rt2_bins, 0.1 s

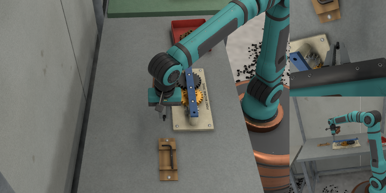R 529 450 65, 0 0 -100, 99 13 0, 12. Camera 469 1198 971, 11 -67 -73, -99 -13 -4

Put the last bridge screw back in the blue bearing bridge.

0 124 127 139 128 128 128 255
